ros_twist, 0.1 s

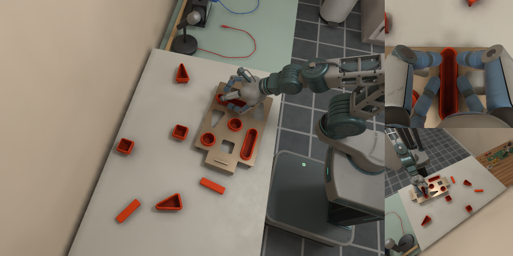R 614 -26 88, 65 -2 -76, -56 -69 -46, 40, tips 0 -28 157, 29 0 156, 0 31 157, -32 0 157. Base. Camera 584 534 961, 13 -41 -91, -95 -32 1

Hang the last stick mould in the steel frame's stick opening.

twist: {linear: {x: 0.002, y: 0.000, z: -0.040}, angular: {x: 0.00, y: 0.00, z: 0.00}}
gripper: {position: 0.037}
thumb: {thumb_x: 0.000, thumb_y: 0.000, thumb_z: 0.000}
index: {index_x: 0.000, index_y: 0.000, index_z: 0.000}
middle: {middle_x: 0.000, middle_y: 0.000, middle_z: 0.000}
ring: {ring_x: 0.000, ring_y: 0.000, ring_z: 0.000}
cmd_vel: {linear: {x: 0.000, y: 0.000}, angular: {z: 0.00}}
